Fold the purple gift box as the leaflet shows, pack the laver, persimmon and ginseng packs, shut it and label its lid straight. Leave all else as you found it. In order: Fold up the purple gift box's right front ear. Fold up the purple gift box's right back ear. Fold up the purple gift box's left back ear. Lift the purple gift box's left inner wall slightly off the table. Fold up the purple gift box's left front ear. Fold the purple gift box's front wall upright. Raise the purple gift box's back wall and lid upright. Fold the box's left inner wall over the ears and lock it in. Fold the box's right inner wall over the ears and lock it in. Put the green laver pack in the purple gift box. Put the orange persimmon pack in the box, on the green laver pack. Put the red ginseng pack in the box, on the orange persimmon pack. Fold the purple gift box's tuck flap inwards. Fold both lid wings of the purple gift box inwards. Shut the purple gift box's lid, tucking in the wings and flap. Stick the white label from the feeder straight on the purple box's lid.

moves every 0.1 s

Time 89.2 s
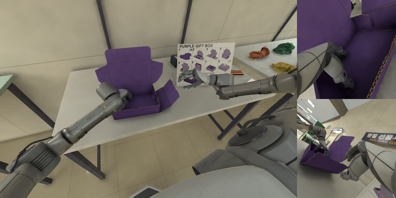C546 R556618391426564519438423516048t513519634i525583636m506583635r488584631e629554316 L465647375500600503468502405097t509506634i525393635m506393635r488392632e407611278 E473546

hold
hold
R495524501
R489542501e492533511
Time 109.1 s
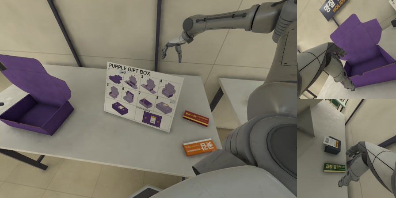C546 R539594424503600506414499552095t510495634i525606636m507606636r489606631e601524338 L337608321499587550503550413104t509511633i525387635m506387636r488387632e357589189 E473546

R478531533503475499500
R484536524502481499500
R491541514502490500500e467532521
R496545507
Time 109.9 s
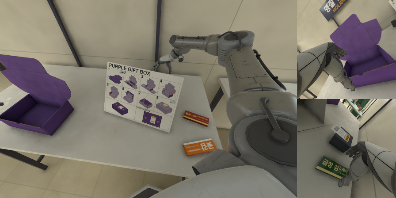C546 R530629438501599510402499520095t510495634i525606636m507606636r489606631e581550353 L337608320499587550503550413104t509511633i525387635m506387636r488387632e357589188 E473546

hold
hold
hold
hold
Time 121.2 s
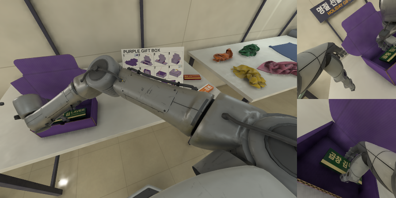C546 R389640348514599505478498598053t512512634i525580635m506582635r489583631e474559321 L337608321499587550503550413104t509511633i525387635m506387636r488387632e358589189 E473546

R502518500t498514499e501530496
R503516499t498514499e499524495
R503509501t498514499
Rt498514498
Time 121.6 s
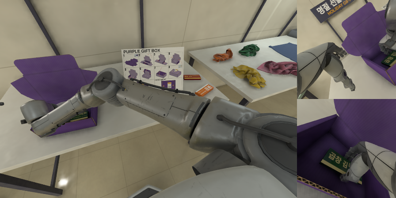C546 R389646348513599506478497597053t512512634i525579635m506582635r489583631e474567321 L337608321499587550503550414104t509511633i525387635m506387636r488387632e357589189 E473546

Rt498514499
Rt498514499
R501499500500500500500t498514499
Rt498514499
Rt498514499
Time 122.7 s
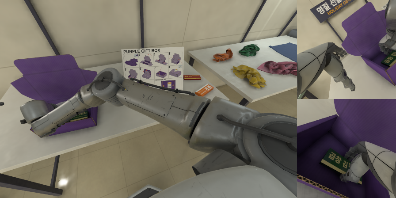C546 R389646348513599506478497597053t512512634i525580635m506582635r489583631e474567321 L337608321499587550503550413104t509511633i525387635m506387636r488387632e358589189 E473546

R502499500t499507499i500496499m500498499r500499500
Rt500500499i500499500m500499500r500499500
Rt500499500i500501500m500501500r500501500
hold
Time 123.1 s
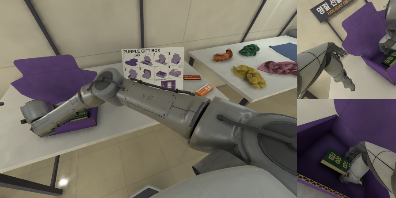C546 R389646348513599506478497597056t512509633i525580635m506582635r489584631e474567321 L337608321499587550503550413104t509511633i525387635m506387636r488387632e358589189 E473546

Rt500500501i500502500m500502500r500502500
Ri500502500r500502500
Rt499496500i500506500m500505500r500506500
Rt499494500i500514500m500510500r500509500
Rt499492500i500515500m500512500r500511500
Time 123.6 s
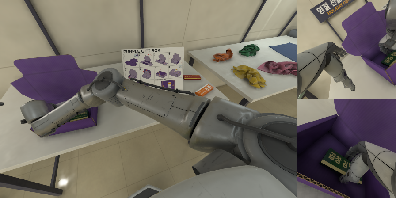C546 R389646348513599506478497597063t511507634i525585635m507587635r489588631e474567321 L337608321499587550503550413104t509511633i525387635m506387636r488387632e358589189 E473546

Rt499492500i500513500m500512500r500511500
Rt499491500i500510500m500511500r500511500
Rt499493500i500508500m500509500r500509500
hold
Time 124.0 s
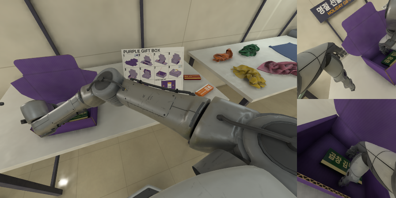C546 R389646348513599506478497597093t509495634i525604636m507604636r489604631e474567321 L337608321499587550503550413104t509511633i525387635m506387636r488387632e358589189 E473546

Rt500501500
hold
hold
R502489499499500501500
R503471500498499504500
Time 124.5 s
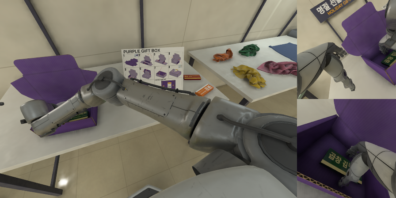C546 R389646348513599506478498597094t510496634i525606636m507606635r489606631e475566322 L337609321499587550503550413104t509511633i525387635m506387636r488387632e358589189 E473546

R505457500497498506500
R505451500497498506500e514468520
R507453500497498506500
R513459502497498506500
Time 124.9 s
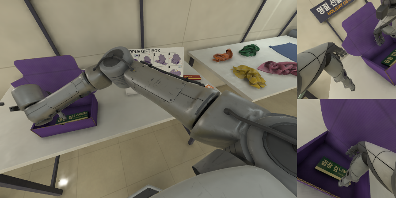C546 R390626348504600502475499597094t510496634i525606636m507606635r489606631e482553332 L337609321499587550503550414104t509511633i525387635m506387636r488387632e358590189 E473546

R525470506498498504500
R540480510499498502500e538481529
R553489513499497500500
R560495515499497499500
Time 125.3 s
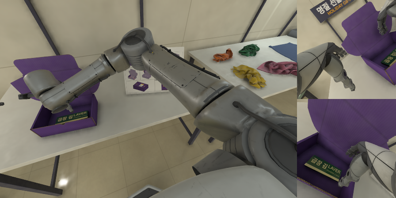C546 R402617351499600501472499596094t510496634i525606636m507606635r489606631e499545344 L337609321499587550503550414104t509511633i525387635m506387636r488387632e358589189 E473546

R562498516499497499500e556493528
R562499516499497499500e555494523
R562499516499498499500e557493519
R563500516499498499500e558495515
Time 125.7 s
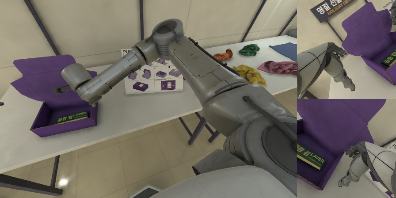C546 R430616358499600501467499595094t510496634i525606636m507606635r489606631e524541355 L337608320499587550503550414104t509511633i525387635m506387636r488387632e357589188 E473546

R563500516499497499500e560495511
R563499516500497499500e562494507
R563500516500497499500e564496503
R563499515499497500500e565497498
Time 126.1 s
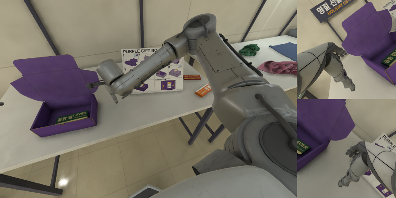C546 R457616365500600501463499593094t510496634i525606636m507606635r489606631e551539358 L337608320499587550503550414104t509511633i525387635m506387636r488387632e357589188 E473546

R562499515499497500500e565495493
R562499515500497499500e562494488
R562499514500497499500e561494483
R561498513499497499500
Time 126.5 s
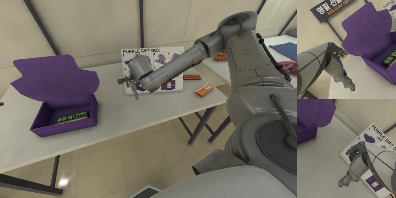C546 R482615371500600501459499591094t510496634i525606636m507606635r489606631e579536353 L337608320499587550503550414104t509511633i525387635m506387636r488387632e357589188 E473546

R562498513499497500500
R562498514500497500500
R562498513500497500500e552491466
R562498513500497500500e545489464
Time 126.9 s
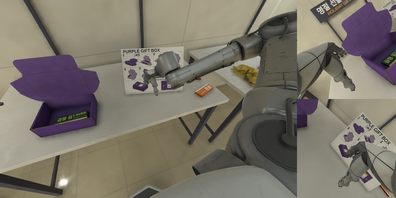C546 R505615376500600500455500589094t510496634i525606636m507606635r489606631e604534339 L337608320499587550503550414104t509511633i525387635m506387636r488387632e357589188 E473546

R561497512500497500500
R561498512500498499500
R562498512500498499500
R562498512500497500500
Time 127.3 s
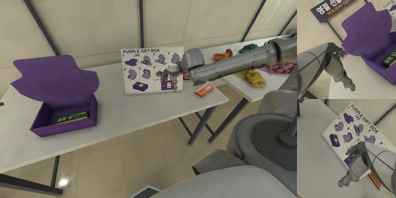C546 R535614382500600500451500587094t510496634i525606636m507606635r489606631e621530322 L337608321499587550503550414104t509511633i525387635m506387636r488387632e356589189 E473546

R561498513500497500500
R561500513500497500500
R559502515500497500500
R558505517500497499500
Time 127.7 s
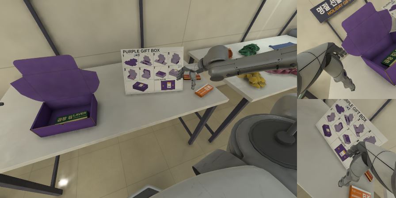C546 R560614389499600500446499584094t510496634i525606636m507606635r489606631e630527308 L336608321499587550503550414104t509511633i525387635m506387636r488387632e356589189 E473546

R557510519500497499500
R555513521500497499500
R553516524500497499500
R552519525500497499500
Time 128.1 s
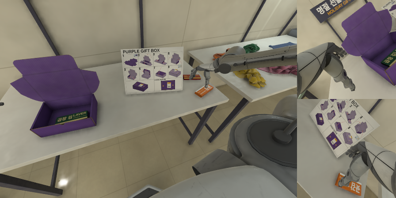C546 R584620398500600500443500582094t510496634i525606636m507606635r489606631e630527307 L336608321499587550503550413104t509511633i525387635m506387636r488387632e356589189 E473546

R553521526500497499500
R552522526500496499500e484509529
R539517520e485510527
R517506510
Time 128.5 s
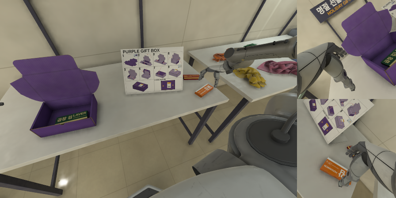C546 R605629408500600500439500579094t510496634i525606636m507606635r489606631e625531317 L336608321499587550503550413104t509511633i525387635m506387636r488387632e356589189 E473546

hold
hold
hold
R500500499
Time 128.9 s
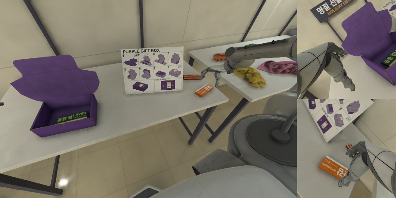C546 R606629409500600500439500579094t510496634i525606636m507606635r489606631e625531317 L337608321499587550503550413104t509511633i525387635m506387636r488387632e356589189 E473546

R500502500t500501500i499499500m500499500r500498500
R500513499t501504500i499496500m500495500r500495500
R500525498i500496500r500495500
R500529498t501504500i500496500m500495500r500495500
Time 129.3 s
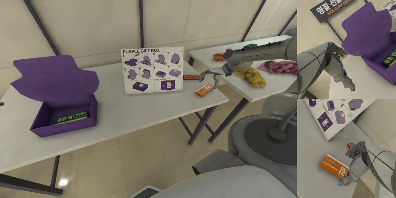C546 R606635409501600500439500579087t510499634i525603636m507602635r489602631e623533320 L336608321499587550503550413104t509511633i525387635m506387636r488387632e356589189 E473546

R500527499t501504500i500496500m500495500r500495500
R501523499t501504500i500496500m500495500r500495500
R500519498t501504500i500496500m500495500r500495500
R500511498t501504500i500496500m500495500r500495500
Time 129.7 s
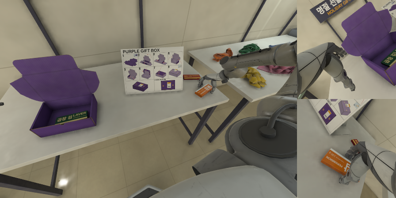C546 R606645409500600500439500579078t511504634i525598636m506596635r489597631e622539324 L337608321499587550503550413104t509511633i525387635m506387636r488387632e356589188 E473546

Rt501504500i500496500m500495500r500495500
R500499499t501504500i500496500m500495500r500495500
Rt501504500i500496500m500495500r500495500
Rt501504500i500496500m500495500r500495500
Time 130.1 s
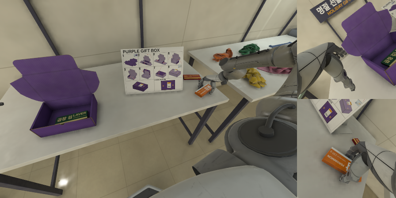C546 R606647408501600500439500579067t512508634i525593636m506590635r489590631e621540324 L337608321499587550503550413104t509511633i525387635m506387636r488387632e356589189 E473546

Rt501505500i500496500m500495500r500495500
Rt501505500i500495500m500495500r500495500
Rt501505500i500495500m500495500r500495500
Rt501504500i500495500m500495500r500495500
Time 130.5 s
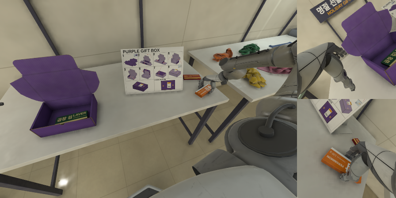C546 R606647408501600500439500579056t513514634i525587636m506584636r489584631e621540324 L336608321499587550503550413104t509511633i525387635m506387636r488387632e356589189 E473546

Rt500499500i500495500m500500499r499500500
Ri500495500r500501500
Ri500498500m500501500
Rt501507500m500497500r500499500
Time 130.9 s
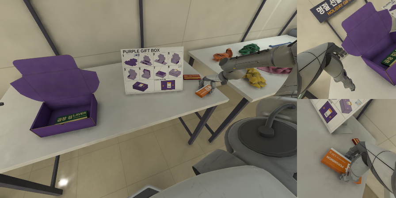C546 R606647408501600500439500579055t512512634i525583636m506584635r489583631e621540324 L337608321499587550503550413104t509511633i525387635m506387636r488387632e356589189 E473546

Rt501513499i500496499m500496500
Rt501516499i500494499m500495499r500498500
Rt501514499i500493499
R500495499t501514498i499492499m500494499r500497500e502501498
R500478499t501513498e507493490
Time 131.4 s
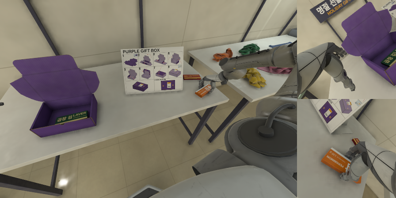C546 R606647408501600500439500579051t513515634i525583635m506583635r489583632e622540324 L336608321499587550503550413104t509511633i525387635m506387636r488387632e356589189 E473546

R500459499t501514498e510484484
R498449498t501514498m500495499
R496450497t501514498
R488457493500501501500t501514498
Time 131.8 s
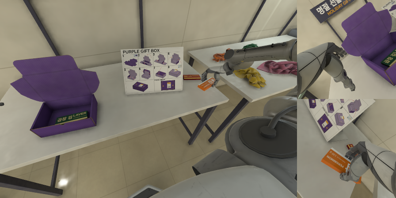C546 R605631408501600500439500579051t513515634i525582635m506582635r488582632e626532315 L337608321499587550503550413104t509511633i525387635m506387636r488387632e356589189 E473546

R479465488t501514499
R466475481500502500500t501514499
R454483474500503500500t501514499
R446488471500503500500t501514498r500497499
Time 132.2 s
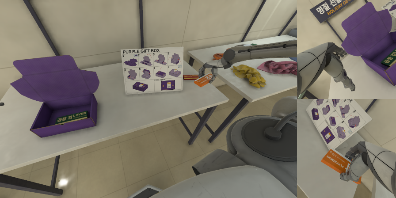C546 R591617401501600500442501581051t513515634i525582635m506582635r488582632e630527306 L336609321499587550503550413104t509511633i525387635m506387636r488387632e356589189 E473546

R443490472500504501500t501514498
R442492474500504501500t501514498
R441494477500503501500t500514498r500498500
R441497480500503501500t500514498
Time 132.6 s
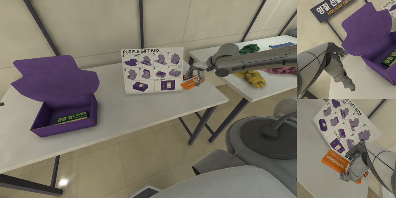C546 R567614390501600500446501584051t513515634i525582635m506582635r488582631e630527306 L336609321499587550503550413104t509511633i525387635m506387636r488387632e356589189 E473546

R440498482500503501500t500514498
R439499484500503501500t500514498
R439500486500503501500t500514499e479513536
R439501487500503501500t500514499e473514540
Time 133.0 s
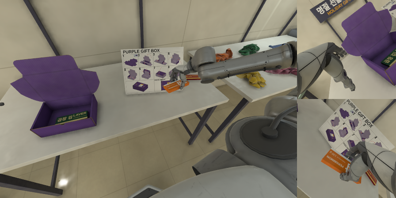C546 R544614384500600500449501586051t513515634i525582635m506582635r488582632e625532318 L337609321499587550503550413104t509511633i525387635m506387636r488387632e356589189 E473546

R438500487500503501500t500514498e470515541
R439501486500503501500t500515498e463517542
R439500486501503500500t500514498
R439500486500503500500t500514498
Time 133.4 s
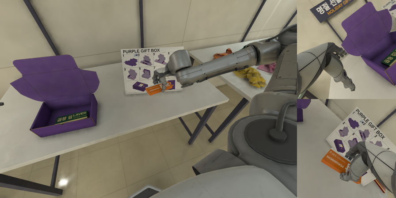C546 R514614378500600500454500589051t513515634i525582635m506582635r488582632e610538335 L337608321499587550503550413104t509511633i525387635m506387636r488387632e356589189 E473546

R439500485500503500500t500514498
R439501485500503500500t500514498e442515536
R439500485500503501500t500514498i500493499e437512531
R440500485500503501500t500514498e437511526
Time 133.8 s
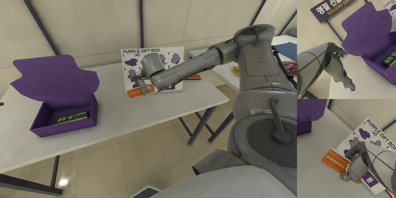C546 R488615373500600499459501591051t513515634i525582635m506582635r488582632e587544351 L337608320499587550503550413104t509511633i525387635m506387636r488387632e357589188 E473546

R440500485501503500500t500514499e435510522
R440500484501502500500t500514499e432511516
R440500484500502501500t500514499e433511510
R440499484500503501500t500514498e432508505
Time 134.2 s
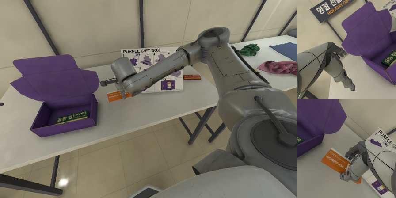C546 R462615366500600500462500593051t513515634i525582635m507582635r488582632e559548358 L337608320499587550503550413104t509511633i525387635m506387636r488387632e357589188 E473546

R441499484500503501500t500514498e433506500
R441499483501503501500t500514498e434506496 Le500501503
R441501483501503501500t500514498e434507490
R441500483500503500500t500514498
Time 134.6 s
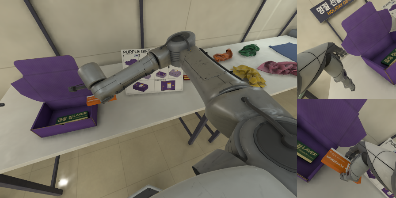C546 R435617360500600500467500594051t513515634i525582635m507582635r488582632e530551357 L337609320499587550503550413104t509511633i525387635m506387636r488387632e357590188 E473546

R440498484500503501500t500514498
R442500483501502501500t500514498
R442499484501502501500t500514498e439505473
R442500484501503501500t500514498e441502467
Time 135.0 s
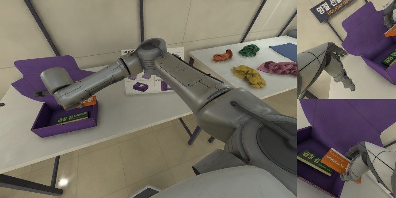C546 R409617353501600500471501596051t513515634i525582635m507582635r488582632e504554347 L337609320499587550503550413104t509511633i525387635m506387636r488387632e357590188 E473546

R445503485500503501500t500514499
R459513489t500514499
R474525493501501502500t500514499
R489537498t500514498
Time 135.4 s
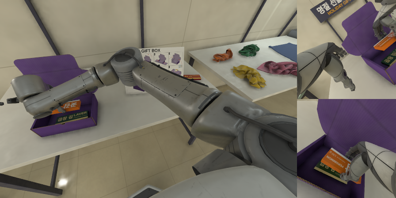C546 R391623348501600499474501597051t513515634i525582635m507582635r488582632e487558335 L337608321499587550503550413104t509511633i525387635m506387636r488387632e358589189 E473546

R498542501t500514498r501498499e490527489
R502536501t500514498
R503526500t500514498
R503519501t500514498
